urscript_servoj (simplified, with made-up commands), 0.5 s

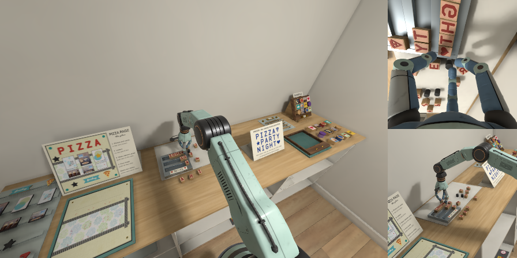R joints 1 58 57 2 58 20, 666 -6 69, 4 2 -100, 93 -37 2, 31, tips 0 -43 147, 12 7 147, -11 7 147. Torso joints 311. Base. Camera 49 177 736, 73 -30 -62, -38 -93 0
servoj([0.0169, 1.0058, 0.9938, 0.0299, 1.0195, 0.3429])
rq_move(200)
set_thumb([0.000, -0.043, 0.147])
set_index([0.012, 0.007, 0.147])
set_middle([-0.011, 0.007, 0.147])
set_torso([0.311])
set_base([0.000, 0.000, 0.0000])

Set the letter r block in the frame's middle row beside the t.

servoj([0.0834, 1.1994, 0.6223, 0.0562, 1.1511, 0.6302])
rq_move(201)
set_middle([-0.012, 0.007, 0.147])
set_base([0.000, 0.000, 0.0001])
